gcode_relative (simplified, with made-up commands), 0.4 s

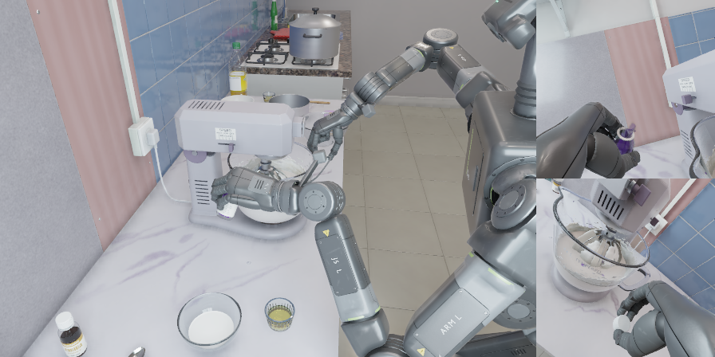R 435 -216 136, 4 6 -100, 96 26 5, 17, tips 16 30 124, 24 61 125, 5 62 125, -10 43 56, -22 42 51. L 566 147 210, 65 -34 -67, -75 -23 -61, 17, tips 19 -27 124, 16 -58 125, 3 -61 126, -12 -61 121, -27 -54 109. Camera 264 775 666, 28 -81 -52, -95 -32 -1

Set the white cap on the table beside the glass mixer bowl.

T1 G91 G1 X33.3 Y-25.7 Z-49.1 A-1.8 B1.9 C-9.5 S1.8
T2 G91 G1 X7.8 Y5.0 Z-55.7 A-14.1 B7.8 C-2.5 S2.4
